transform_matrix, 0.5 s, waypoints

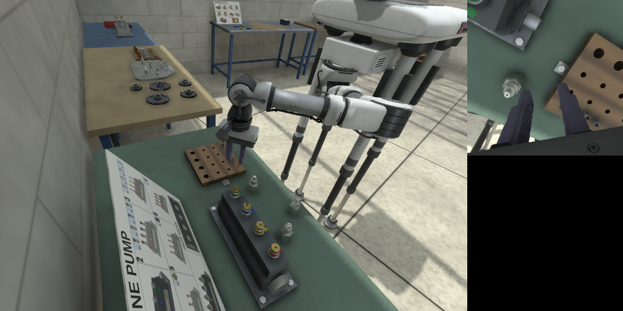R 722 29 144, 1 0 -100, 57 -82 0, 29. Base. Camera 1063 439 596, -49 -60 -64, -81 58 8
matrix: 0.819 0.574 0.005 0.722 0.574 -0.819 0.003 0.029 0.006 0.000 -1.000 0.144; gripper: 0.029
base: 0.000 0.000 0.000

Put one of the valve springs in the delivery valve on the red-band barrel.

matrix: 0.630 0.777 0.003 0.663 0.777 -0.630 0.000 -0.056 0.002 0.002 -1.000 0.079
